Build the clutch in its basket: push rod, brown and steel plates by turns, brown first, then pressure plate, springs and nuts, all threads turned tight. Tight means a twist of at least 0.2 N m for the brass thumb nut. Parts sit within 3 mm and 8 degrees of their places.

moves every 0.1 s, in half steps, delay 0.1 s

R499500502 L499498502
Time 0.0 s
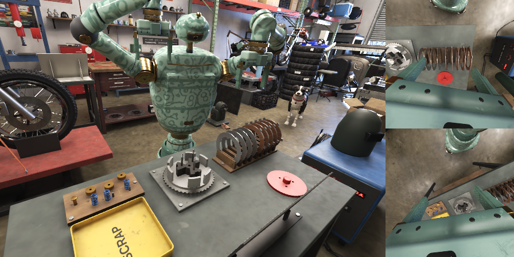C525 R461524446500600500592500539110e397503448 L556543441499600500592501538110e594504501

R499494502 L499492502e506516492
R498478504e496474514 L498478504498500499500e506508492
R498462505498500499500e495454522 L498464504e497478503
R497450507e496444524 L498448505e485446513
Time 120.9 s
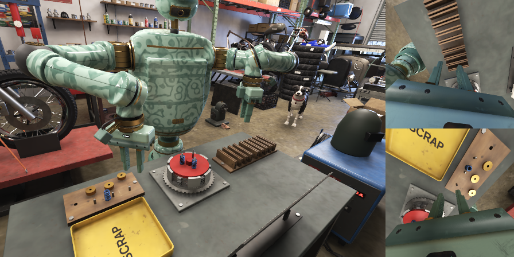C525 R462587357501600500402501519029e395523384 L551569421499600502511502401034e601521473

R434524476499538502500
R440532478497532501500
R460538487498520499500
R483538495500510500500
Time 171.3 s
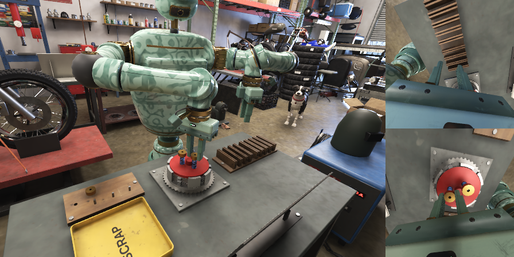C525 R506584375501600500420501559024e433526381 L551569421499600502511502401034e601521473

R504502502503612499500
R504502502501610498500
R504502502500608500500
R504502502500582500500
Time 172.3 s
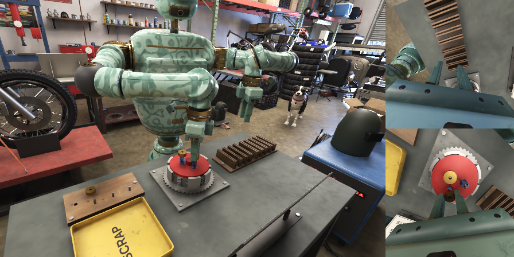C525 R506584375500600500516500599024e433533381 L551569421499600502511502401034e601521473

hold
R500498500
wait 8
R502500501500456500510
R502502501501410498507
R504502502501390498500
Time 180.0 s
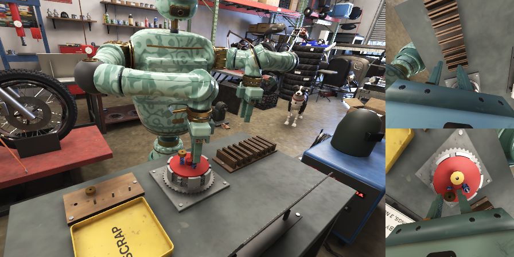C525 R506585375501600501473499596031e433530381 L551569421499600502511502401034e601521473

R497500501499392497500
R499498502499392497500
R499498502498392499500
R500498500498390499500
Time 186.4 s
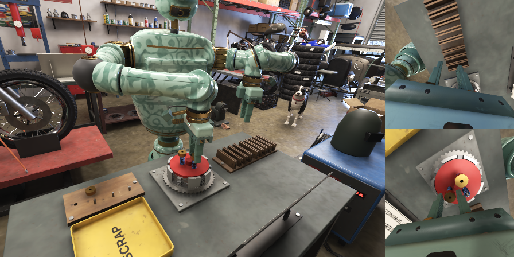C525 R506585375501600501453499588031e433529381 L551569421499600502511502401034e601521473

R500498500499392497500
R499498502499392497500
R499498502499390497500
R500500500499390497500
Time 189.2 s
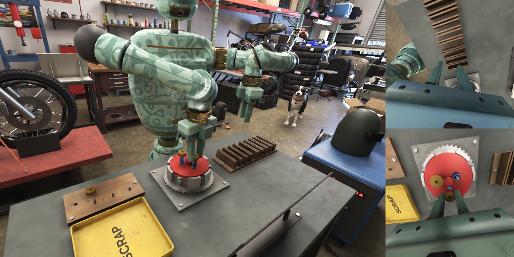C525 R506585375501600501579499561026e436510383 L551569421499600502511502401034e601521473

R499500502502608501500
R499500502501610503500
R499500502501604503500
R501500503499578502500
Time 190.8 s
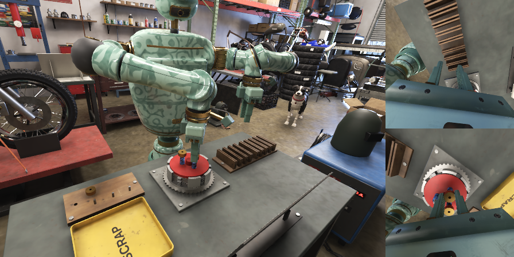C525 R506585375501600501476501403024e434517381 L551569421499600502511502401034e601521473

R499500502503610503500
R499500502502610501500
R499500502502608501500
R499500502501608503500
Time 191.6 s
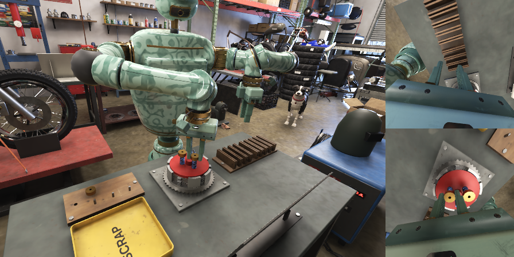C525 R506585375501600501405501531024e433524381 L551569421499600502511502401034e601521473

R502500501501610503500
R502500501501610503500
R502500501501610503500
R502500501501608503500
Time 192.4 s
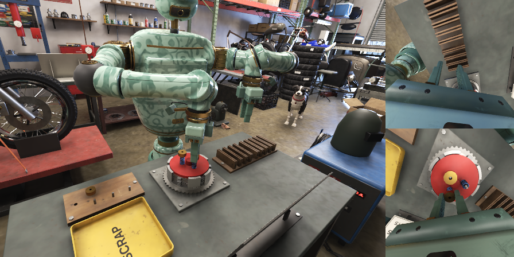C525 R506585375501600501516499599024e433531381 L551569421499600502511502401034e601521473

hold
R502500501501454498510
R504500502501408498507
R502500501501392498500
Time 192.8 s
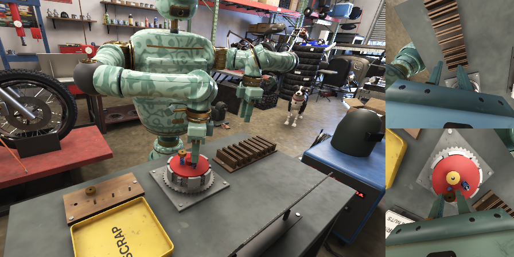C525 R506586375501600501493499600033e433531381 L551569421499600502511502401034e601521473

R500500500501390498500
R499498502498390499500
R499498502499390497500
R499498502501390498500
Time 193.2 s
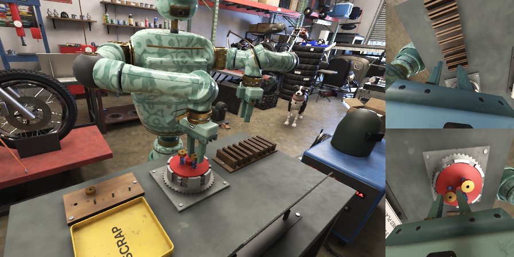C525 R506586375501600501422500562031e433526381 L551569421499600502511502401034e601521473

R500498500499392497500
R500500500499392497500
R499498502498392499500
R499498502498392499500
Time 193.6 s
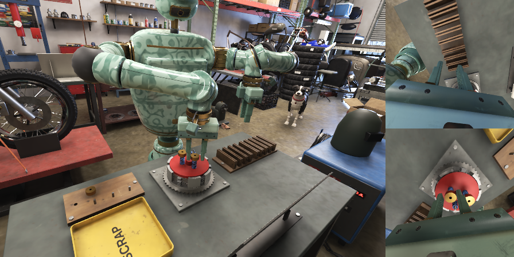C525 R506586375501600502401501485031e434522381 L551569421499600502511502401034e601521473

R500498500499390497500
R500500500501390498500
R499498502501390498500
R499500502499392497500
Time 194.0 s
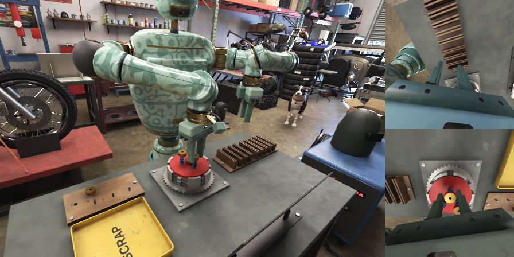C525 R506586375501600502443502418031e434519381 L551569421499600502511502401034e601521473

R500498500499392497500
R500498500499390497500
R499498502499392497500
R499500502498392499500
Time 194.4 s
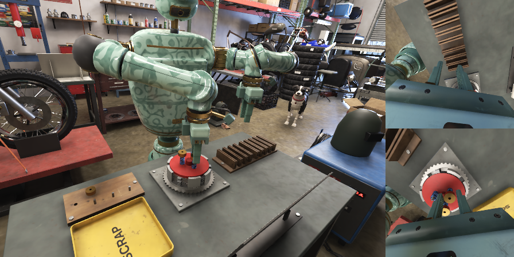C525 R506586375501600502522501402031e435516382 L551569421499600502511502401034e601521473

R499498502498390499500
R499500502501392498500
R500500500501392498500
R498498499499392497500
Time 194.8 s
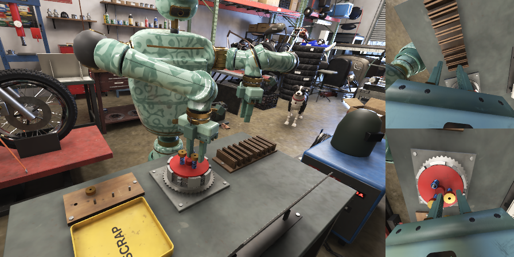C525 R506586375501600502586500450031e435513382 L551569421499600502511502401034e601521473

R498498499499390497500
R499498502500390500500
R499498502498392499500
R500500500499392497500
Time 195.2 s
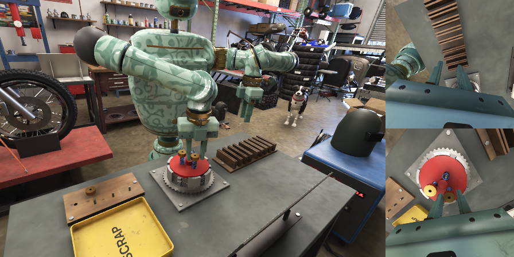C525 R506586375501600501596499529031e436511382 L551569421499600502511502401034e601521473

R500500500501398498500
R499498502500436500500
R499498502500486500469
R499500502500540500500
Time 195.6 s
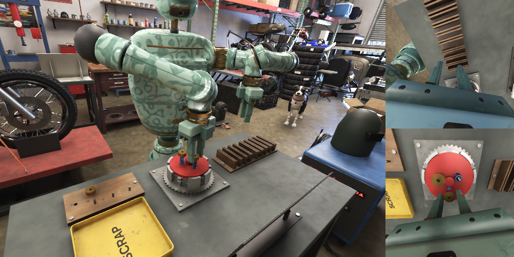C525 R506586375501600502564498577031e436510383 L551569421499600502511502401034e601521473

R499500502499584502500
R501500503501602503500
R501500503501606503500
R501500503502606501500
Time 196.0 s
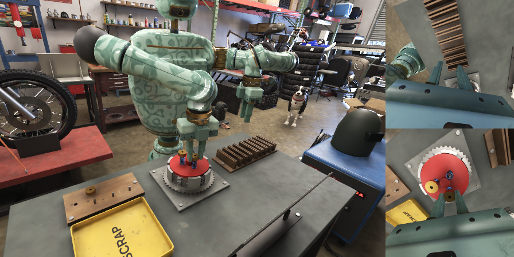C525 R506586374501600501596499527024e436511382 L551569421499600502511502401034e601521473

R501500503502604501500
R503500503501604503500
R503500503501606503500
R503500503502606501500
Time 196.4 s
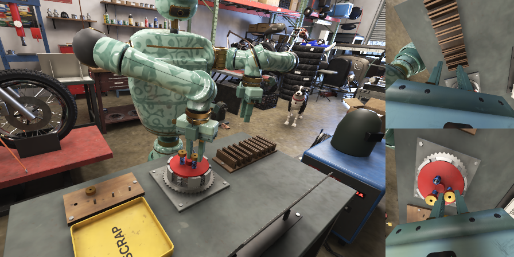C525 R506586374501600501588500452024e435512382 L550569421499600502511502401034e601521473

R503500503502606501500e497518497
R503500503502606501500
R505500502502606501500
R505500502502606501500
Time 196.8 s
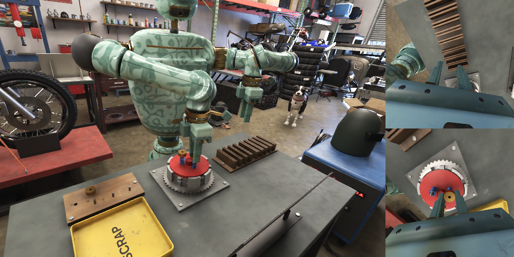C525 R506586375501600501527500404024e434515382 L550569421499600502511502401034e601521473

R505500502502606501500
R504500500502604501500
R504500500502604501500
R504500500502606501500
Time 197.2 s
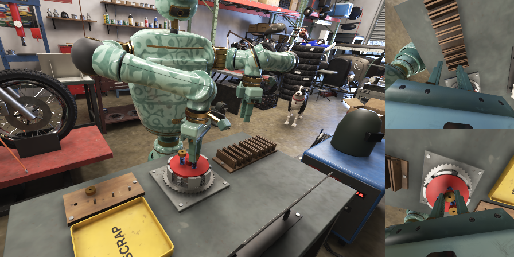C525 R506586375501600501451501413024e434517381 L550569421499600502511502401034e601521473

R504500500502606501500
R504500500502606501500
R504500500502606501500
R503500499502606501500
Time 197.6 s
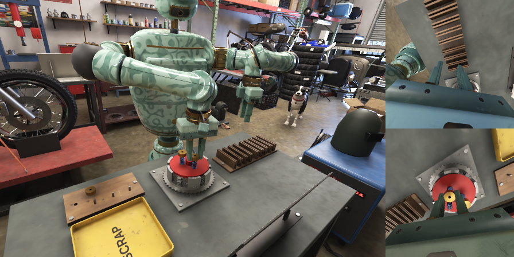C525 R506586375501600501404501473024e434520381 L551569421499600502511502401034e601521473

R503500499500602500500
R503500499499588502500
R503500499501572503500
R503500499501566503500
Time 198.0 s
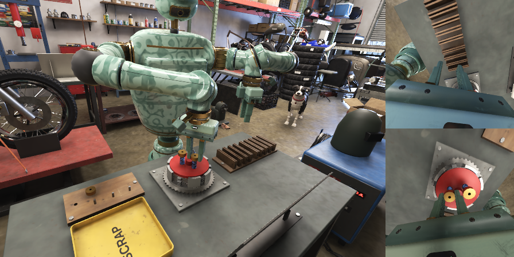C525 R506586375501600501409501541024e433524381 L551569421499600502511502401034e601521473

R501500498500564500500
R501500498500564500500
R501500498501564503500
R500500500501564503500
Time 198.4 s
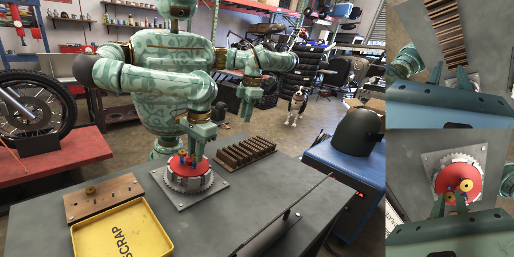C525 R506586375501600501438500579024e433526381 L551569421499600502511502401034e601521473

R500500500502564501500
R500500500502564501500
R500500500502562501500
R500500500502562501500
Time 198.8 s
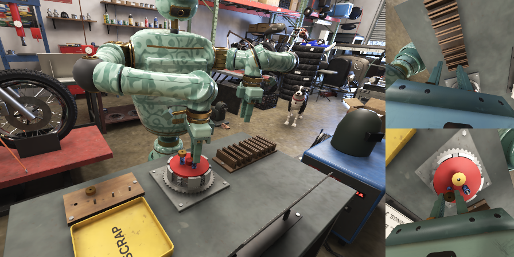C525 R506586375501600501482499598024e433529381 L551569421499600502511502401034e601521473

R500500500501558503500
R500500500502536501500
R500500500500490500500
hold
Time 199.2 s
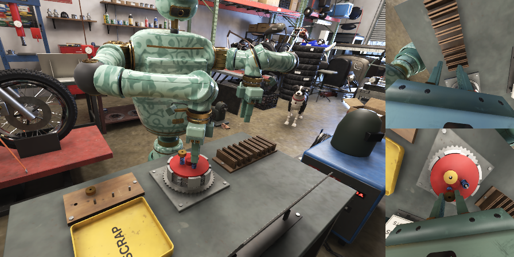C525 R506586375501600501512499599024e433531381 L551569421499600502511502401034e601521473

hold
hold
hold
R500500500500514500500
R500500500500526500500
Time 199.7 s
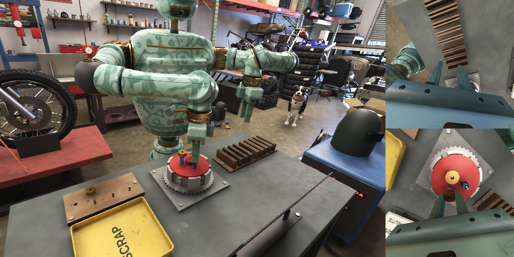C525 R506586375501600501506499600024e433530381 L551569421499600502511502401034e601521473

R500500500500520500500
hold
hold
R499500502500504500510
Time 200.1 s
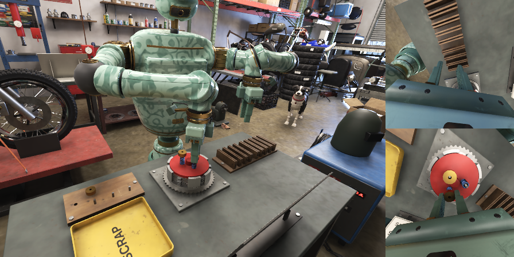C525 R506586375501600501516499599024e433531381 L551569421499600502511502401034e601521473

R499500502500504500508
hold
R500498500
R498494499
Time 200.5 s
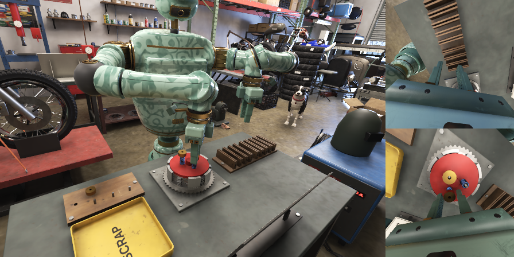C525 R506586375501600501518499598032e433531381 L551569421499600502511502401034e601521473

R492476499500496500500
R482458496500488500500
R466466494500476500500
R449488491500468500506
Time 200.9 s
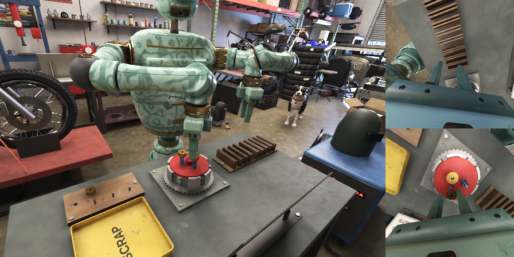C525 R504580374501600501512499599032e431528381 L551569421499600502511502401034e601521473

R444498488500464500500
R442498488500464500500
R444500488500464500500
R445502487498464499500
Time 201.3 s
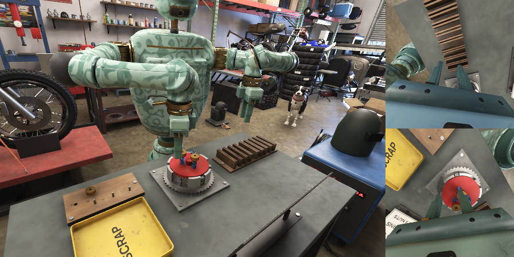C525 R491580371501600501485499599038e420525380 L551569421499600502511502401034e601521473

R445504487497464501500
R444508488499464502500
R444510488500462500500
R444510488500464500500
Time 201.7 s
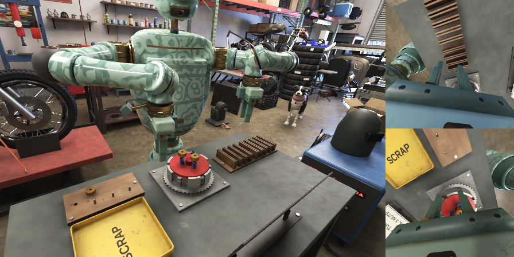C525 R479581368501600500458501591038e409524381 L551569421499600502511502401034e601521473

R444510488499464502500
R445510487499464502500
R446510489500464500500
R446510489500464500500
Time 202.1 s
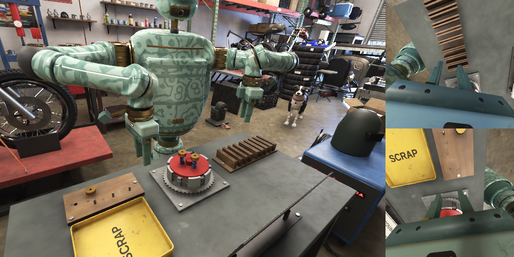C525 R467584365501600500435501576038e398524383 L551569421499600502511502401034e601521473

R444512488500464500500
R445510487500464500500
R445510487497462501500
R444512488497462501500
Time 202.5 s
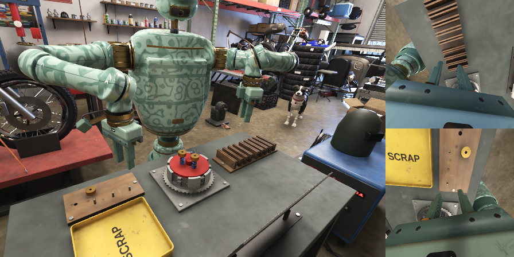C525 R454587361501600499414501552038e386523388 L551569421499600502511502401034e601521473

R446510489500464500500
R446510489500464500500
R445510487500464500500
R447512487499464502500
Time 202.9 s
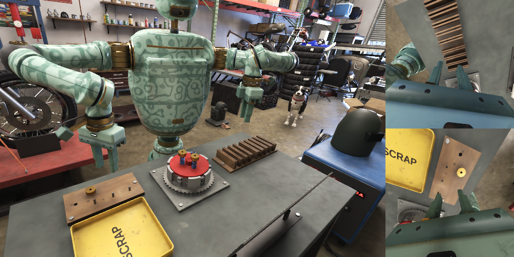C525 R443589359501600499404502529038e379524392 L551569421499600502511502401034e601521473

R448520490497464501500
R452528490498466499500
R467536494500480500500
R486538498500492500500
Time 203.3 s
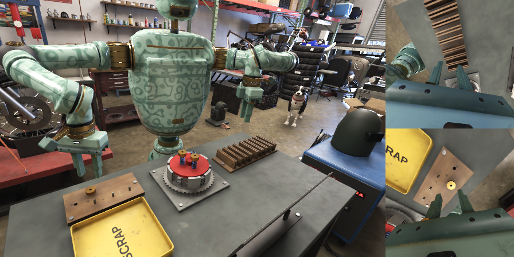C525 R432594356502600499400502504038e373525397 L551569421499600502511502401034e601521473

R498524499
hold
hold
hold
hold
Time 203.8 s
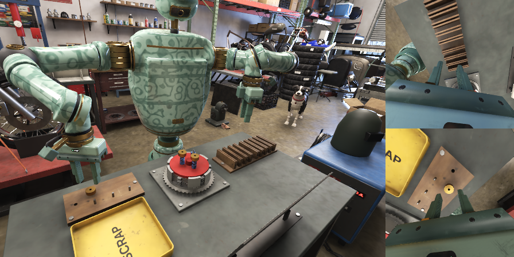C525 R432598356502600499400502503038e372527397 L551569421499600502511502401034e601521473

hold
R500498500
hold
R500498500
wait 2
R501520498
R502540495499500502500
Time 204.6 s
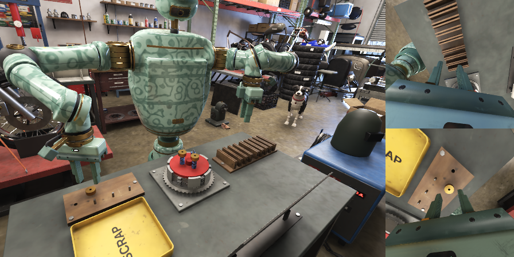C525 R432599356502600498400502503038e372526397 L551569421499600502511502401034e601521473

R502544496
R500534500
R499518502
hold
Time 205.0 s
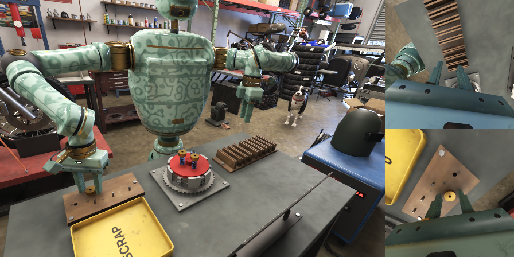C525 R432607355501600499400501503038e374530395 L551569421499600502511502401034e601521473

hold
R500500500500500500462
hold
hold
hold
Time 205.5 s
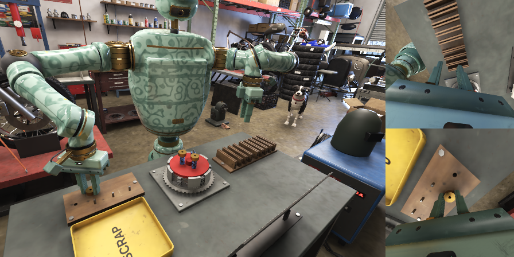C525 R432608355501600498400501503024e375530395 L551569421499600502511502401034e601521473

R499492502
R499468502e497482501
R505442502500498500500
R524434510500486500500
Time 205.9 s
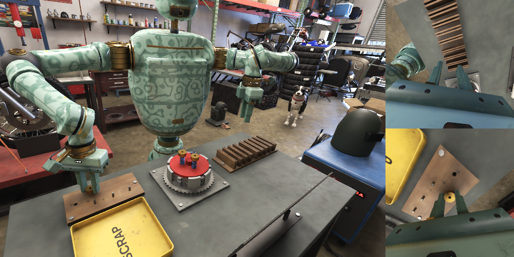C525 R432605355501600498400501503024e374528395 L551569421499600502511502401034e601521473

R547440518500474500500
R559456524502466501500
R563472525502464501500
R565480526500464500500
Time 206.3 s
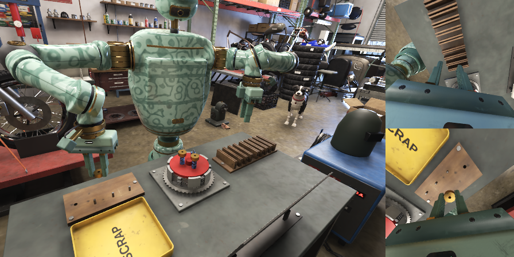C525 R441592358501600498401501486024e377524393 L551569421499600502511502401034e601521473

R564480528500464500500
R566480529500462500500
R567480527500462500500
R565480526501464498500
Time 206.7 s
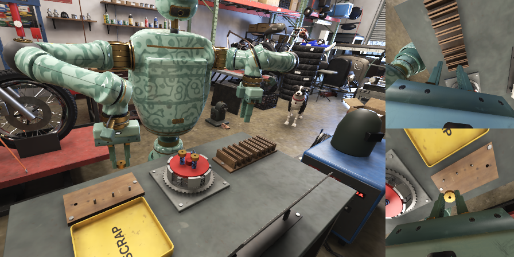C525 R455588365501600499409500459024e386521388 L551569421499600502511502401034e601521473

R565480526501464498500
R565480526502462501500e556480481
R565480526502462501500e560478483
R565480526500464500500
